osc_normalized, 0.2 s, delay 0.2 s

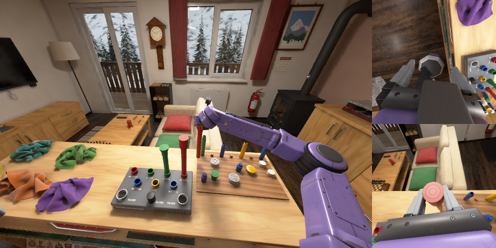R 676 -252 348, 78 -14 -61, -18 -98 0, 44. L 381 464 331, 0 0 -100, 72 -69 0, 94. Base. Camera 136 -23 710, 81 -22 -54, -26 -97 0

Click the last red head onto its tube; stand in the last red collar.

[0.013, 0.297, 0.037, -0.002, 0.004, 0.114, 0.28, 0.000, 0.000, 0.000, 0.000, 0.000, 0.000, -1.00, 0.000, 0.000, 0.000]
